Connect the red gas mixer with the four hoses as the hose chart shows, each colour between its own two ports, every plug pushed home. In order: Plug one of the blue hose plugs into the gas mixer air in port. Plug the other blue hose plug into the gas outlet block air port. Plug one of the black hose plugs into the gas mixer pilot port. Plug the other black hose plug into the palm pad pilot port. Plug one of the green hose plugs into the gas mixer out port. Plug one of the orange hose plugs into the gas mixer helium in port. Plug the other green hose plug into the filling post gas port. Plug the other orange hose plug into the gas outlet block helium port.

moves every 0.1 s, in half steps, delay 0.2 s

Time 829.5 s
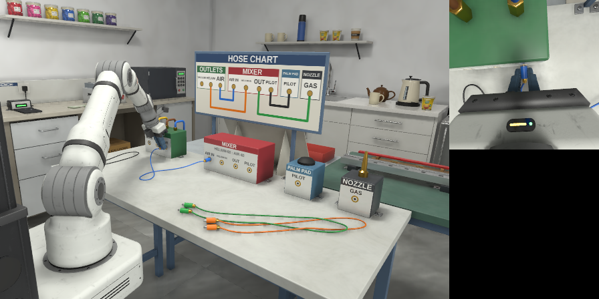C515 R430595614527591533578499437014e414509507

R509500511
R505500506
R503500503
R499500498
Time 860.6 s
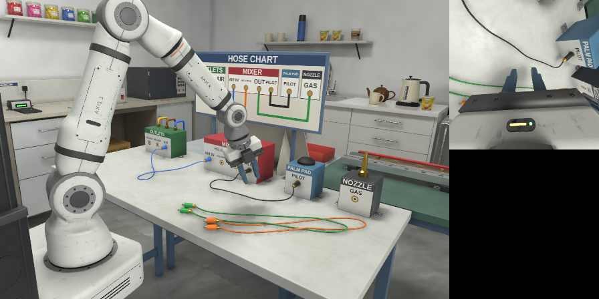C515 R519586493530593521587465534030e441474443

R426504483482446525500
R428504481486446527500
R428502481490446529500
R426502483493446529500
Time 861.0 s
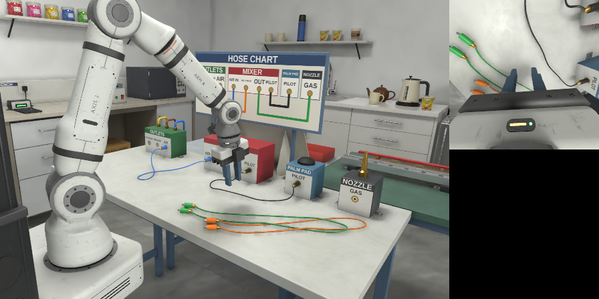C515 R504587490509598516571482568030e437472441

R428502484496446529500
R428504484500448528500
R433508485503452529500
R440518487503462523500
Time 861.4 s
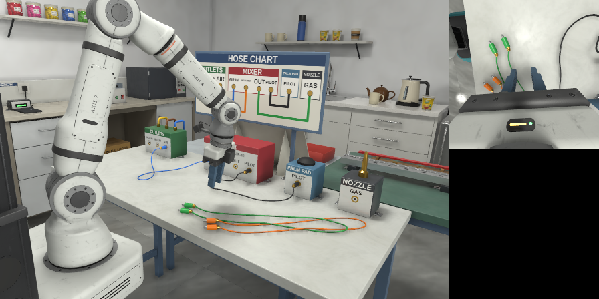C515 R489587486485598510542497591030e437472441

R451528494504472517500
R463532496502482512500
R479532499501490507500
R490522500
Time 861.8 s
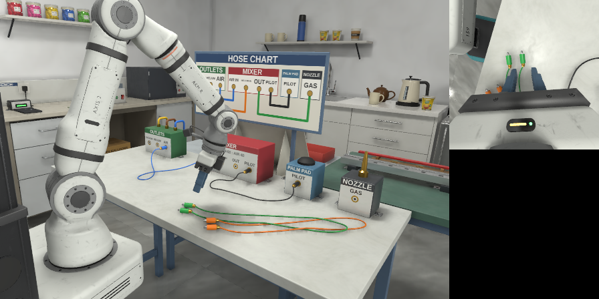C515 R478592484468595506519500598030e439473443

R494512499
hold
hold
R501500502
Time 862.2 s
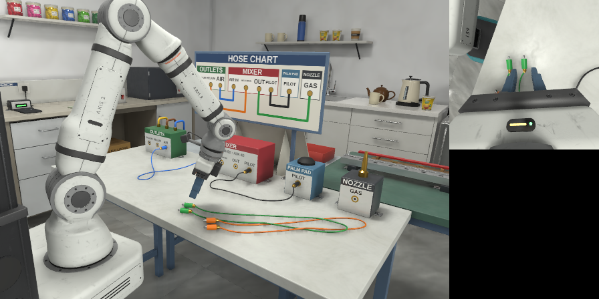C515 R476596484466594506516500599030e441474445

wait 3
R497502500
R497506500500502500500
R493514501
R490524503500504500500
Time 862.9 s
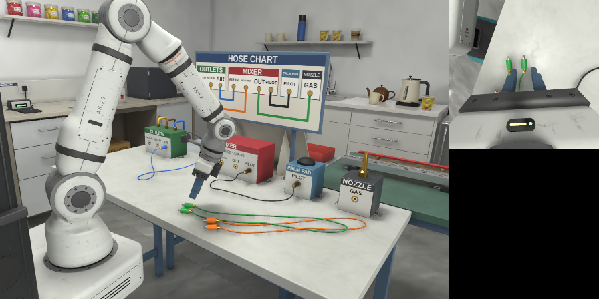C515 R475596484466594506516500599030e441474445

R487530503
R486534501500504500500
R488530502
R491524502
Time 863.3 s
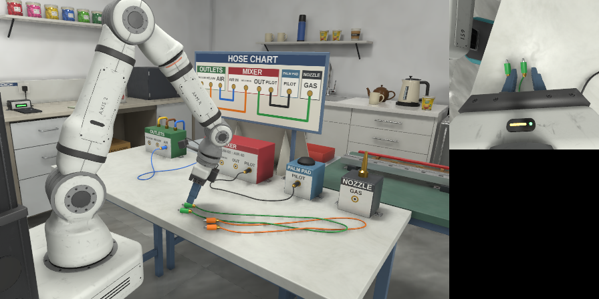C515 R473601485466594506518500598030e443475447

R494514502
R497508500
hold
R500500500
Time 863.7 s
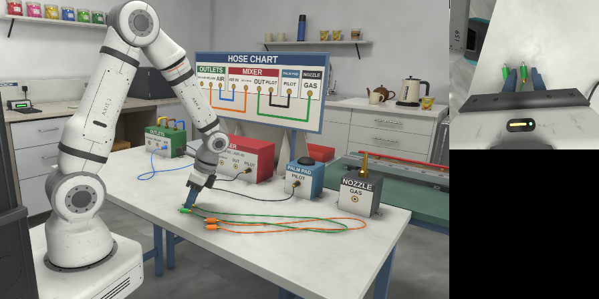C515 R472605485466594507519500598030e445476449

hold
R500498500500500500470
hold
R500500500
hold
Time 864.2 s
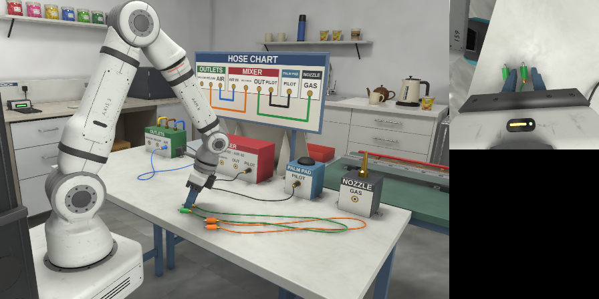C515 R472605485466594507519500598030e445476449

hold
hold
hold
hold
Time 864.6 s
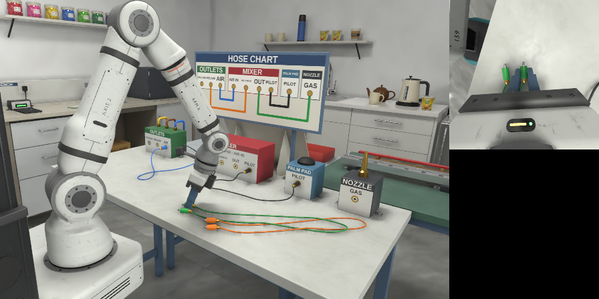C515 R472605485466594507519500598014e445476449

R500498500
R500492500
R501480502499502498500
R502470506499506498500
R506462513496516495500
R509458524495528494500
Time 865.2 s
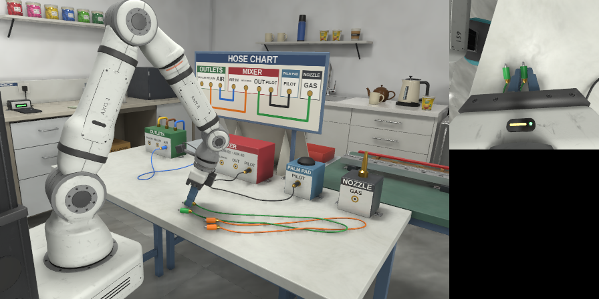C515 R472603485467594507520500598014e444476448

R514460535491542492500
R519466542491552492500
R522472546492558491500
R522476549495560488500
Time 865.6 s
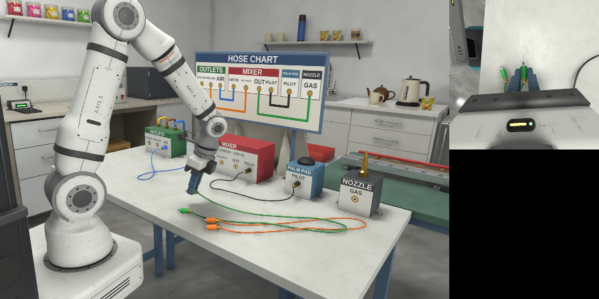C515 R474595491473596509542503591014e438473445

R522482549499560486500
R522488549502560483500
R522492546508558481500
R525496547512558480500
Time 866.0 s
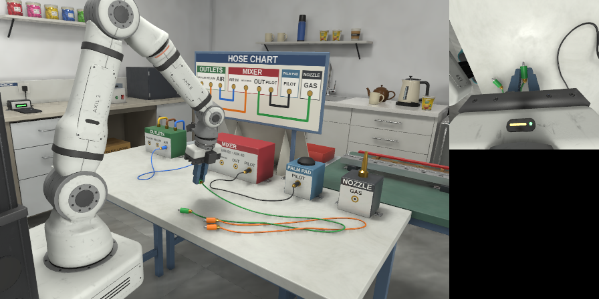C515 R479591500487598515575500566014e435472445

R524498545515556480500
R524500545518556480500
R522498546519556485500
R522498546519558492500
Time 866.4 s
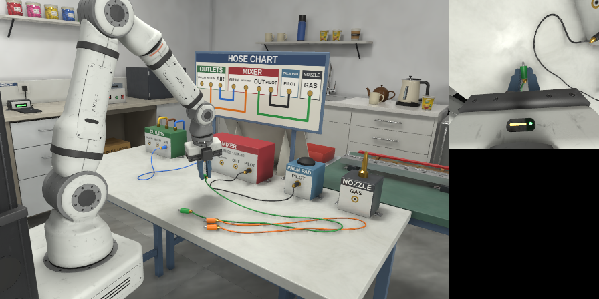C515 R484590510508597524594484531014e431472445

R521498548518558500500
R520500546516558507500
R520498546514558514500
R518500547512556518500
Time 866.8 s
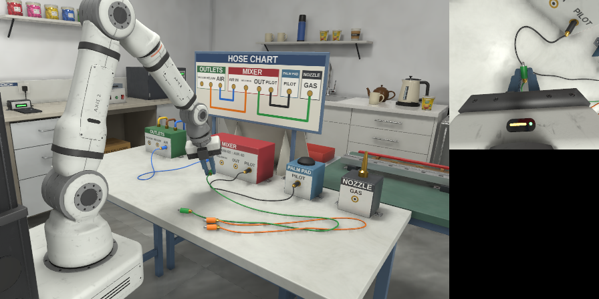C515 R488590519523593529597479489014e431472448

R519502549511554520500
R521506548510550518500
R526512548509538514500
R529518548506526508500
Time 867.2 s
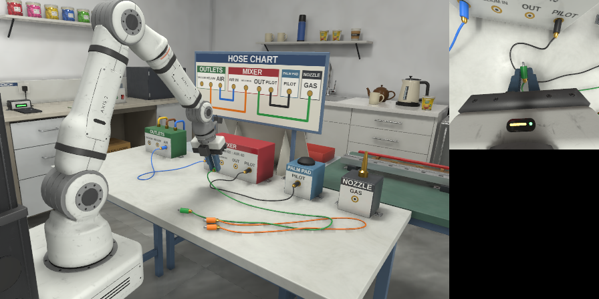C515 R492590529523593528587493451014e435475455

R529520541504514505500
R523518531501506502500
R514510517
R508506509
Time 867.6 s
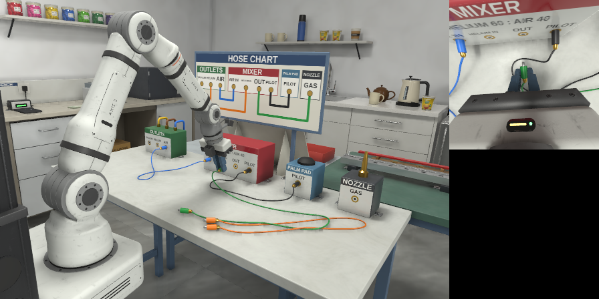C515 R498594538522594527578500438014e441480464

hold
hold
hold
hold
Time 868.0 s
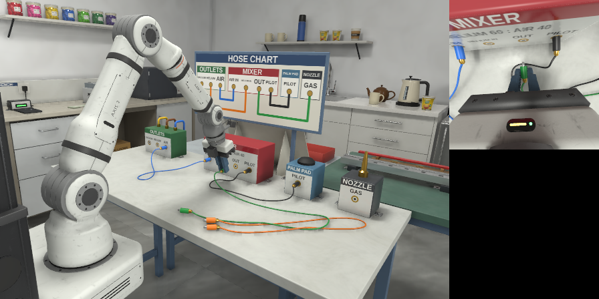C515 R499595540522594527578500437014e443481466

hold
R501500502
R505500506
R515500516
R525500524498500501500
R527498527
R526498525
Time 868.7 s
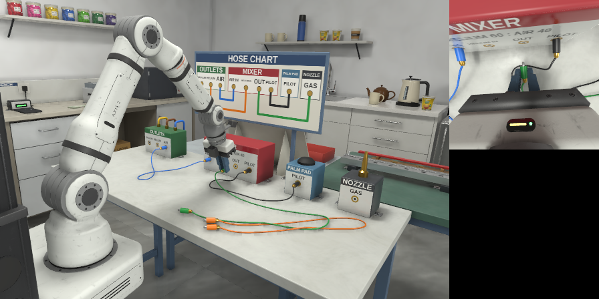C515 R500595541522594527578499437014e444482467

R521498522
R518500519
R515500516
R513498515
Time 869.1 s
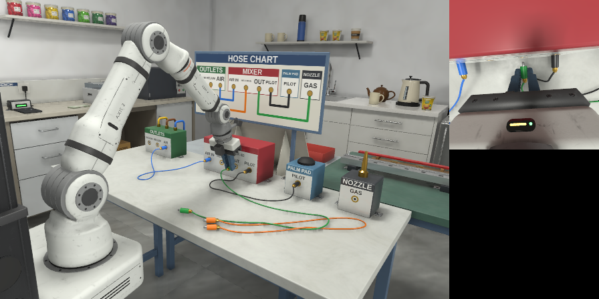C515 R505595547522594526578499438014e447485471

R515500519
R516500520
R515502519
R514502517
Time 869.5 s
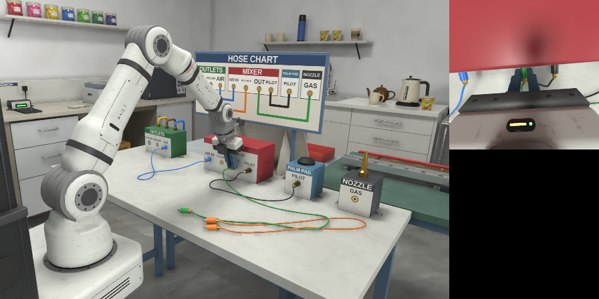C515 R507595549521594525578499437014e449487473

hold
R510500512
R508500509
R504500505
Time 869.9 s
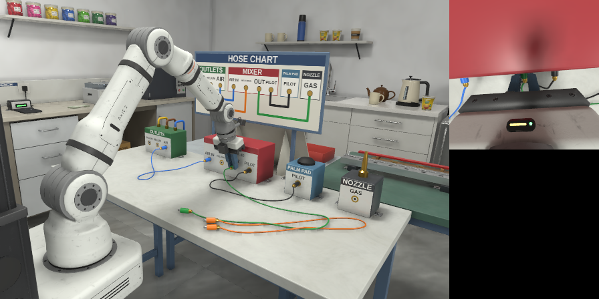C515 R508595550521595525578499437014e450488474

R501500502
R497500497
hold
hold
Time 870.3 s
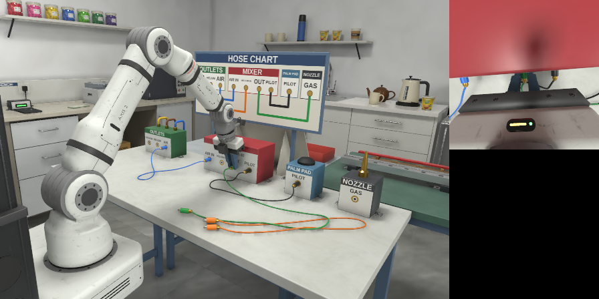C515 R508595550521594526578499437014e449487473

R497500497
hold
hold
R497500497498500501516
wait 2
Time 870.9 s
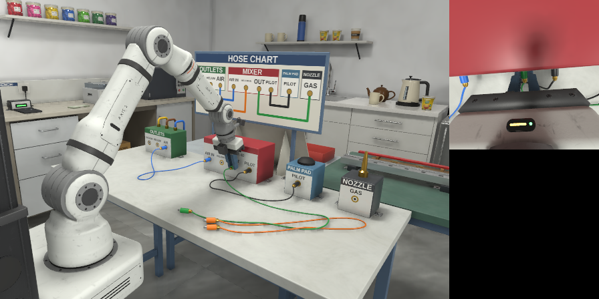C515 R508595550522594527578499437014e449487473

hold
hold
hold
hold
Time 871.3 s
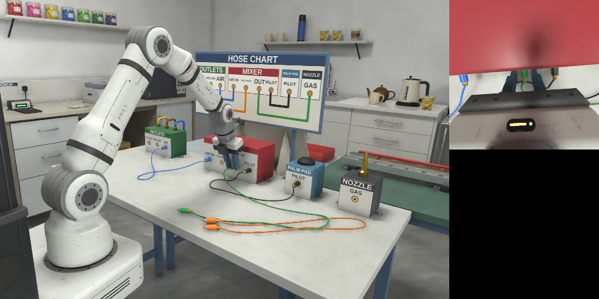C515 R508595549522594526578499437030e449487473

hold
R499498498
R497492497
R495482494
R494470489
R491460479500494497500
R489456465498486494500
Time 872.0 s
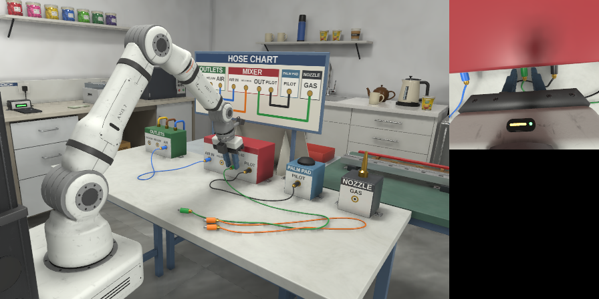C515 R507593549522594526578499437030e448486472

R489466449492474491500
R494478435490464488500
R496492426486454483500
R497498417486450480500
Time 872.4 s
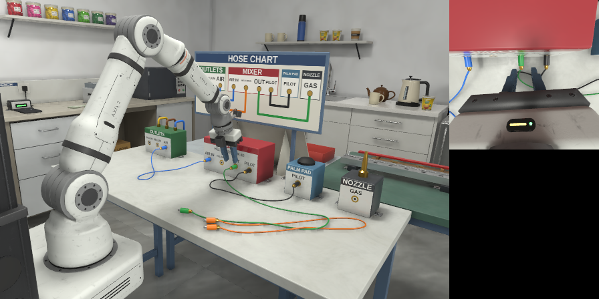C515 R505586542523594526583495445030e444481465

R497502414484448480500
R497502414484448480500
R498502416484446480500
R497502414482446481500
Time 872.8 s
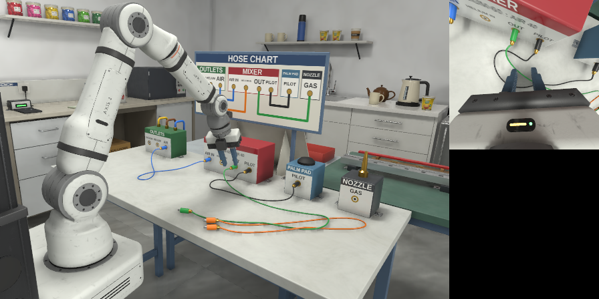C515 R505585526526593526595480477030e439476455

R497502414482448484500
R496502416480448485500
R495502419481448492500
R494504420479448499500
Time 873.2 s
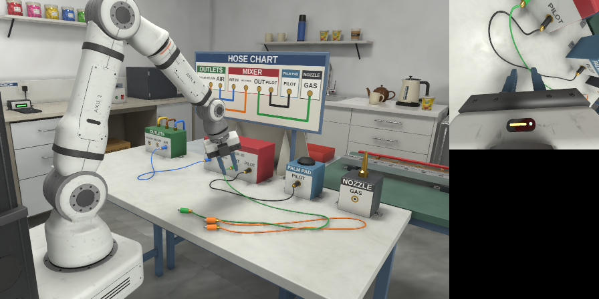C515 R504585509528592525593467516030e434472445

R492504421479448509500
R491504422479446515500
R489504424482446520500
R488504422484446521500
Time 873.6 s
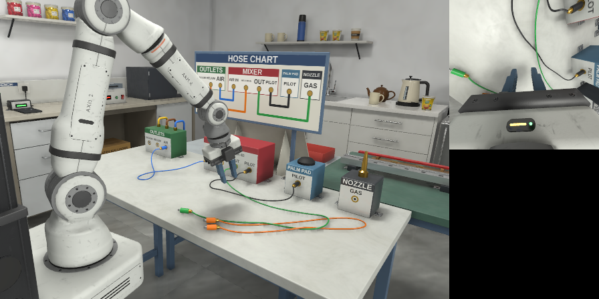C515 R503586492521595522580471553030e431471439

R488504422485448523500
R489502421488448523500
R491502422490446526500
R491502422493446526500
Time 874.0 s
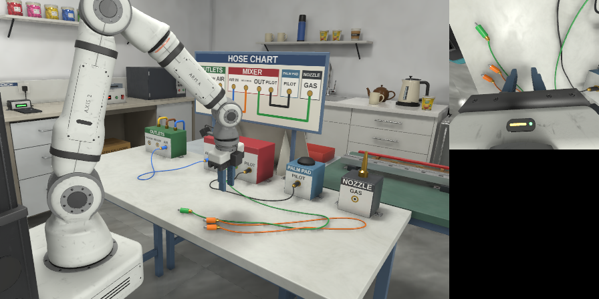C515 R500587476500599515557488581030e434471436

R488506425496448527500
R487510430499454524500
R486518445501462520500
R484528459500472516500
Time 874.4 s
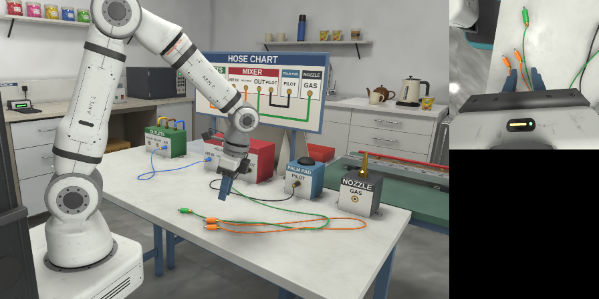C515 R498587461478597506525499597030e441473435

R484534474500484510500
R487532487499492506500
R492522496
R496512501
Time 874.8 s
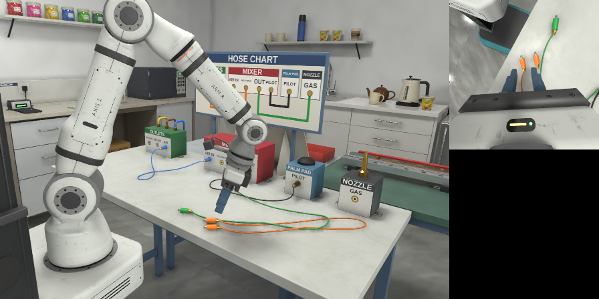C515 R495592452466594501504500600030e448475435

R498504501
hold
hold
hold
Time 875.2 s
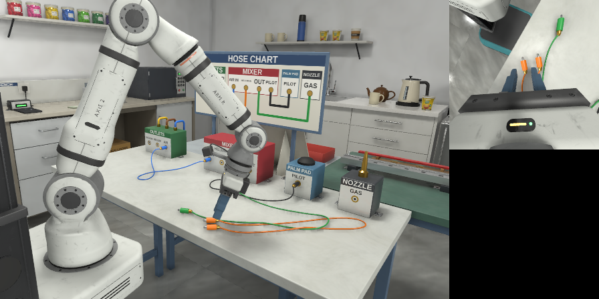C515 R494596451465594500503501600030e450475435

hold
R500502500
R500506500
R496514498502496499500
R492524499502494499500
R489532499
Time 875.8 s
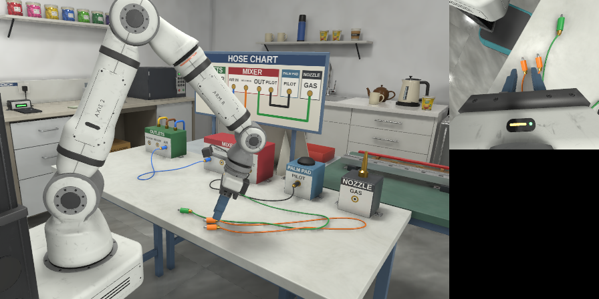C515 R494596451466594500503501600030e450476435

R490536500500496500500
R490530500
R492522499
R494514499
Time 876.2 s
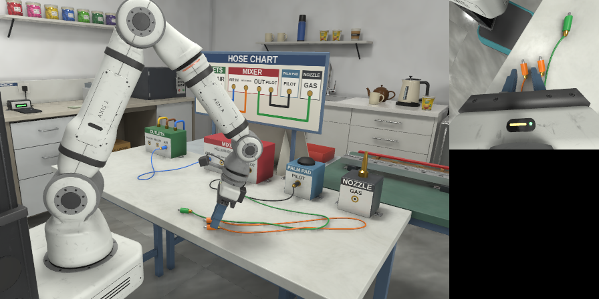C515 R492603451466594500499500600030e453477436

hold
hold
R500500500500500500470
hold
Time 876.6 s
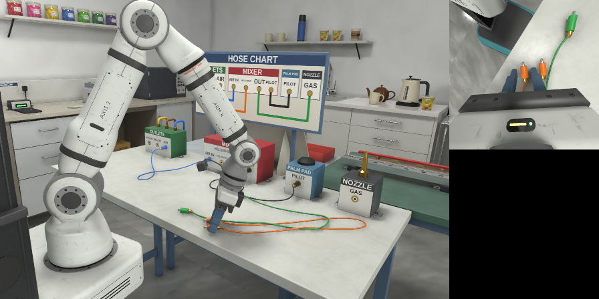C515 R491605451466594500499500600030e454478437

hold
hold
hold
hold
hold
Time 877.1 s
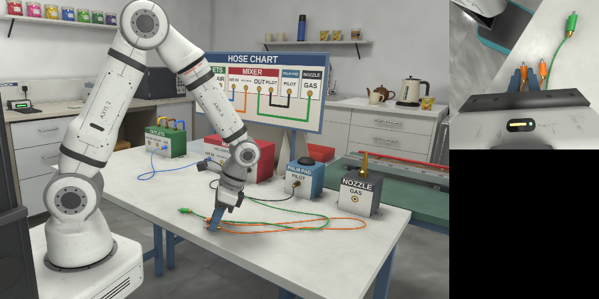C515 R491605451466594500499500600015e454478437

hold
R500496500
R500492500
R498482504500502500500
R498470510499508498500
R497456525496518495500
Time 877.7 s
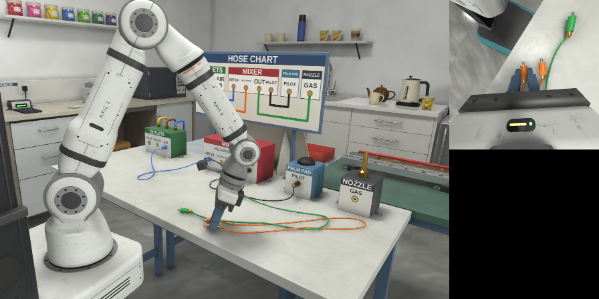C515 R491604451466594500499500600014e454477437

R496450542494528492500
R491454562494540489500
R490462576494550487500
R490472583496556485500
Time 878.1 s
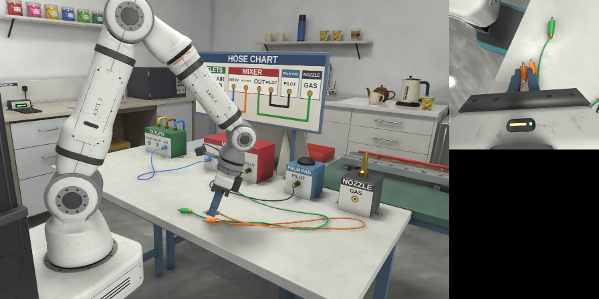C515 R490596457470595501514503599014e446474437

R492480584499558483500
R495488582505558481500
R493494580508558478500
R495498579511558478500
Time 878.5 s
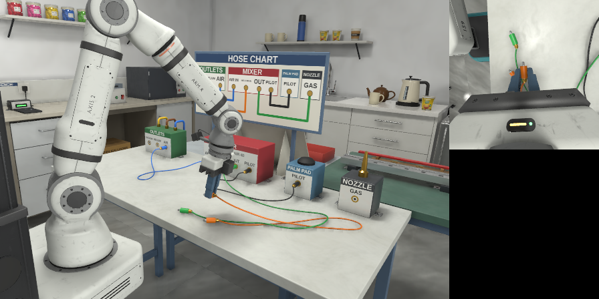C515 R488591474483598508551502586014e437472438

R495500582513558479500
R495500582519558479500
R495498579520556481500
R493498580521556485500
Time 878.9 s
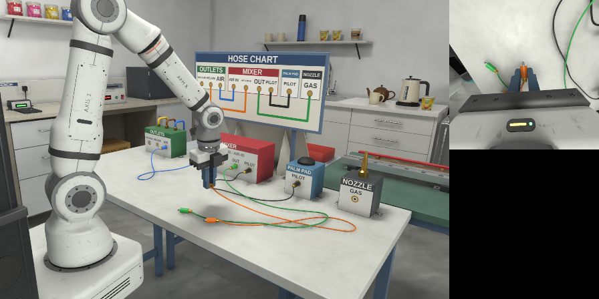C515 R487590490504598518580486558014e430470438

R495498582521556491500
R490500583520556499500
R489498584519556505500
R487500585517558512500
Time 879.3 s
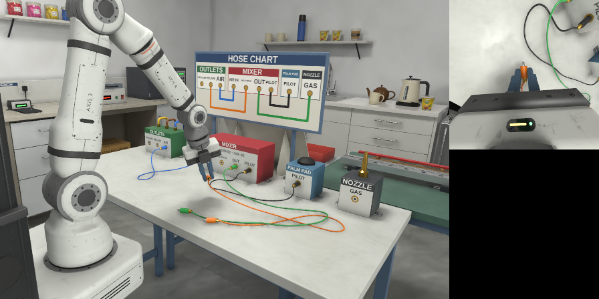C515 R486590507522594527594472521014e427470441

R484500585515558519500
R484500585515558521500
R484500585515556521500
R489504584514554520500
